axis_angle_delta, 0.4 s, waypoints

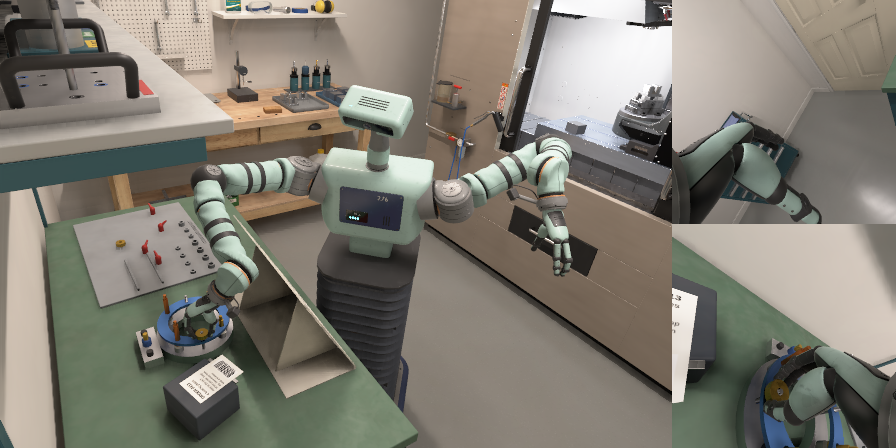R 564 -321 78, 0 0 -100, 25 -97 0, 24, tips 13 21 104, 20 57 106, 6 58 106. L 330 449 304, 0 0 -100, -91 -42 0, 81, tips 13 10 103, 18 -89 104, 3 -90 105. Base. Camera 1303 158 882, -85 -18 -50, -24 97 5

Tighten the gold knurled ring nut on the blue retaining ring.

right position: 0.0 0.1 0.0; rotation: 0.01 -0.02 1.00 26.6; gripper: 3.0; thumb: -0.1 -0.3 0.0; index: 0.0 0.4 0.0; middle: 0.0 0.3 0.0
left position: 0.0 0.0 0.0; rotation: -0.08 0.09 -0.99 0.6
base: 0.0 0.0 0.0
